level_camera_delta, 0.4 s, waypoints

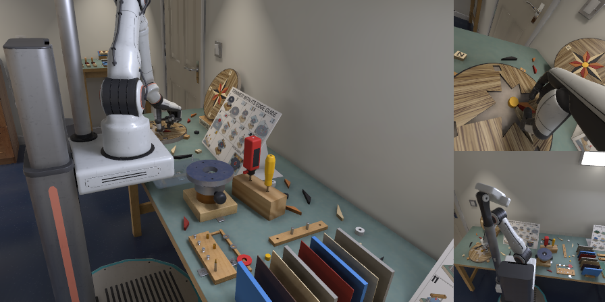R -277 588 1536, 5 100 9, 44 -10 89, 12, tips 24 42 154, 25 90 156, 9 62 102, -14 58 91, -31 56 82. Base. Camera 1434, 2 41 91, 100 -4 0

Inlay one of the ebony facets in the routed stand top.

R594420429498528500502t500499500i500503500m500500503r500500503l500499503 B500500500
